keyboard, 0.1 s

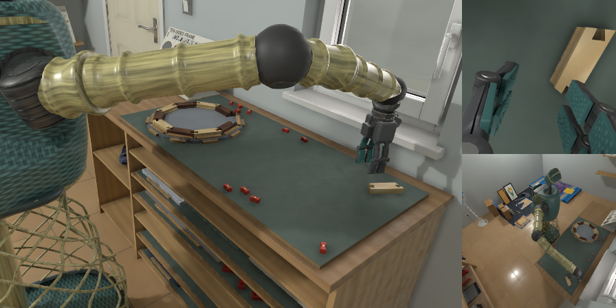R 450 538 1005, -1 100 0, 23 0 -97, 54. Base. Camera 625, 2 46 89, 100 -5 0

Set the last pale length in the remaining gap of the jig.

> d12 f3 s10 e2
